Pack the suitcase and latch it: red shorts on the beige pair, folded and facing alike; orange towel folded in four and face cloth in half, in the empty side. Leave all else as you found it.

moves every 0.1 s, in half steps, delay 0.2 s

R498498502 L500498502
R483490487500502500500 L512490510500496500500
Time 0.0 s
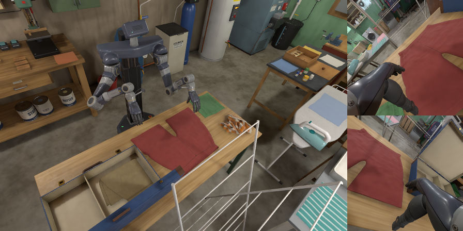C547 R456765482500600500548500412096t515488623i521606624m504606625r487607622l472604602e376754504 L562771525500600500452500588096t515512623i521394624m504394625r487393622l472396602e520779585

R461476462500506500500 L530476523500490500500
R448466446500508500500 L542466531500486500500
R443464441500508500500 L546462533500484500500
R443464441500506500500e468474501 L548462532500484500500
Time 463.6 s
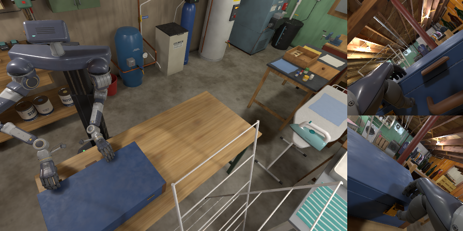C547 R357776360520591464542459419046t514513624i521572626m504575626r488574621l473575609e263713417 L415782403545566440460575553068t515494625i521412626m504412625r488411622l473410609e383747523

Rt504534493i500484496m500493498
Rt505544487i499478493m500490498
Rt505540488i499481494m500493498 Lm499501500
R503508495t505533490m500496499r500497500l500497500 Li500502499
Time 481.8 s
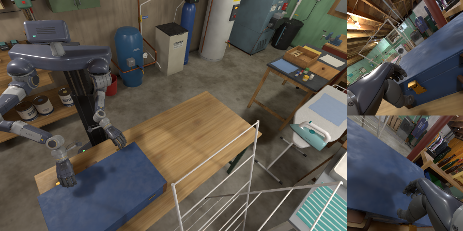C547 R379766363504600492544491411052t515514624i521580626m504581625r488580622l472584610e292691401 L429775426535588468435547560061t515491625i521415626m504415626r488415622l472411609e380737535

R458480515487502494500l499512494e451496510 L492486526497502496500r500491499
R458480515487502494500i500505499 L490486526497502496500r500496499
R458480515487504494500l500504498 L491488528497502496500t500501500r500497500l499496498
R458480517489504494500 L491488528495502497500
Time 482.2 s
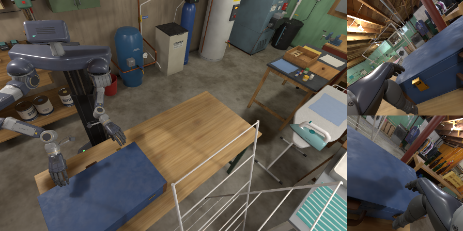C547 R369762366508598481542479411096t515489623i521602625m504605626r487606622l472602603e281690403 L427772431536587466438550560096t515512623i521395624m504394625r488396621l473399604e380731542

R458482517489504494500 L491488528495502497500
R456490518487502494500e455510522 L490490526
R457500522487502496500e455516524 L492490526498502498500
R457504522487502496500e456524528 L492488524497502496500
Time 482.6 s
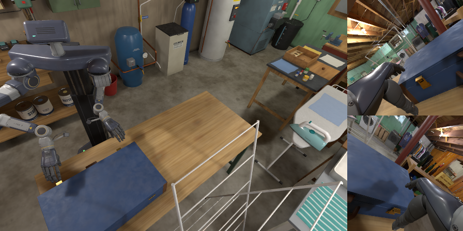C547 R360758369512595471538469413096t515488623i521603625m504606625r487607622l472604602e270692407 L425769437538585462440553560096t515513623i521395624m504393625r488393621l472396602e382723548

R457506524487502494500e452522530 L492488524
R455506524487502494500 L492490526498502498500
R455504522489502496500 L492490526498504498500
R457504522489502496500 L492488526498502498500
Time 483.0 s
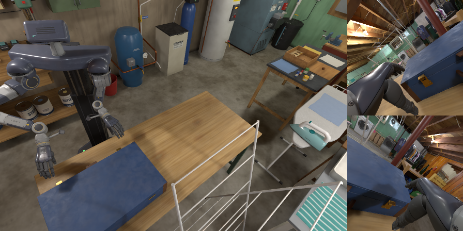C547 R352758373515592463536460416096t515488623i521603625m504606625r487607622l472604602e260696414 L423767441539584461441555560096t515512623i521395624m504393625r488393622l472395602e386717553

R457504524487502496500 L492488524498502498500e535476516
R457506524487500496500 L492488524498502498500e566486515
R457504522487500494500 L494490523497502496500e591494511
R457504522487502494500 L494490523e604500504
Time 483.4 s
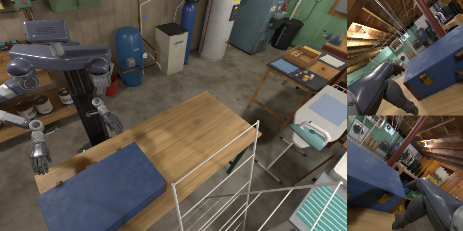C547 R341759378518586453532450420096t515488623i521603625m504606625r487607622l472604602e250702423 L421764447539582458444557560096t515512623i521395624m504393625r488393622l472395602e392711558

R461504521489502496500 L494490523498502498500e598502493
R478504514493500497500 L496494515e560502494
Le518500497
R498500500
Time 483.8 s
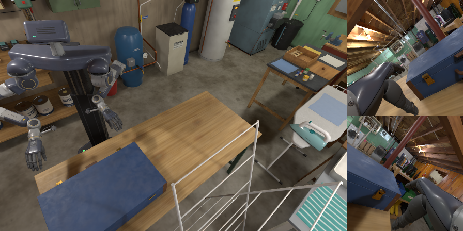C547 R332760382521581446530442424096t515488623i521603625m504606625r487607622l472604602e241704434 L420761452539581456446559560096t515512623i521395624m504393625r488393622l472395602e414710558

hold
hold
hold
L502498502
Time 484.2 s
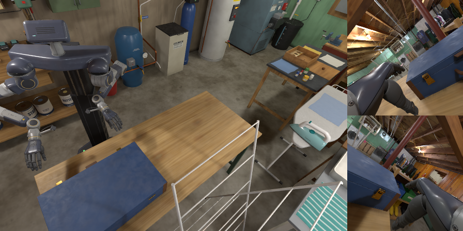C547 R332760382521581445530441425096t515488623i521603625m504606625r487607622l472604602e240704435 L420762452540581456445559560096t515512623i521395624m504393625r488393622l472395602e416710558

hold
hold
hold
hold
hold
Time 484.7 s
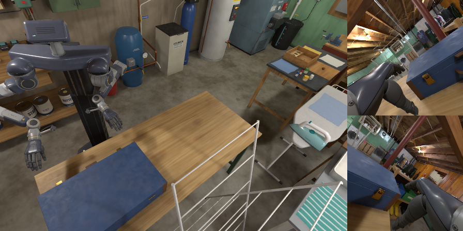C547 R332760382521581445530441425096t515488623i521603625m504606625r487607622l472604602e240704435 L420761452540581456445559560096t515512623i521395624m504393625r488393622l472395602e416710558

hold
hold
hold
hold
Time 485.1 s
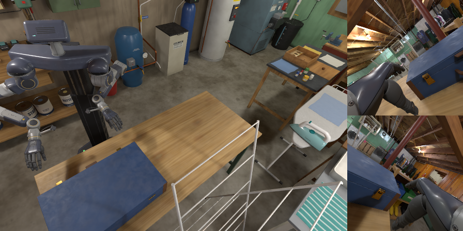C547 R332760382521581445530441425096t515488623i521603625m504606625r487607622l472604602e240704435 L420761452540581456445559560096t515512623i521395624m504393625r488393622l472395602e416710558

hold
hold
hold
hold
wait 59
done
